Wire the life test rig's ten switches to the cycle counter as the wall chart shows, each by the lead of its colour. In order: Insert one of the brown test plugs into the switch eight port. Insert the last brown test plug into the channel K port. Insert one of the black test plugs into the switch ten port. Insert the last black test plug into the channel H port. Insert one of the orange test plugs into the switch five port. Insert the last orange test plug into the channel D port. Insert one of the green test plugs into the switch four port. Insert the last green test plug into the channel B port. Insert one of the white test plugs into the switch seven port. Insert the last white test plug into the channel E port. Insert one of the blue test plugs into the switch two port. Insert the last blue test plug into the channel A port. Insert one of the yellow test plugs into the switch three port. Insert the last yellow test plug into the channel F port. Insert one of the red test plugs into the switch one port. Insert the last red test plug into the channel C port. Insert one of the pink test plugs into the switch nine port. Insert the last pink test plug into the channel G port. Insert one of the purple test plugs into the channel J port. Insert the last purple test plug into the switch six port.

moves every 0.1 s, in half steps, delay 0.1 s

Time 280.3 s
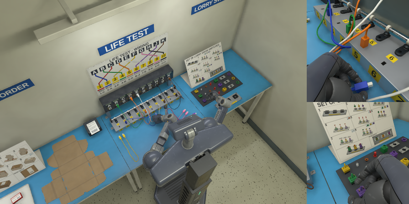C556 R597916533439576521532500595012t515528624i515566625m507543574r490540566l479539560e594926443 L487956515491577564598495519004t516467624i515439626m507457574r490460566l479460559e488916416

Lt499496500i501505500
Lt499497499
Lt500490497i502511497m500500498r500500498l500500499
Lt501483494i503517493m500500497r500500497l500500497
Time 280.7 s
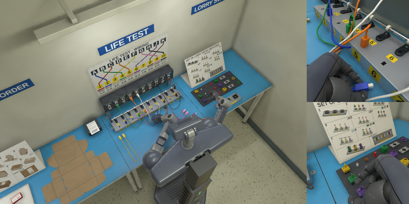C556 R597916533439576521532500595012t515528624i515566625m507543574r490540566l479539560e594926443 L487956515491577564598495519002t516466625i516441626m507457574r490460566l479460559e488916416

Lt501480493i503519492m500500497l501500497
Lm500500497r500500497
Lm500500497r500500497l501499498
Lm500500497r500500497l500500498
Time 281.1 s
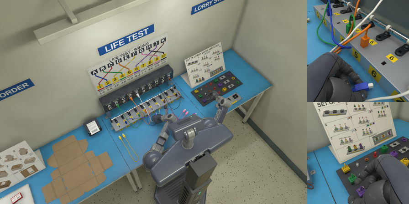C556 R597916533439576521532500595012t515528624i515566625m507543574r490540566l479539560e594926443 L487957515491577564598495519001t516465624i516443625m507457570r490460563l479460556e488916416

Lm500500497r500500497l500500498
Lm500500497r500500497l500500498
hold
Lm500500497r500499497l500499498
L500498500
hold
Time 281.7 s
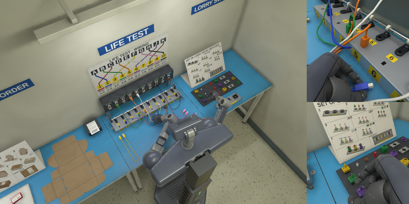C556 R597916533439576521532500595012t515528624i515566625m507543574r490540566l479539560e594926443 L487957515491577564598495519001t516465625i516443625m507456566r491460558l479460553e488916416

Lm500499498r499499499l500499499
hold
hold
L500488497r500498499
L500474497
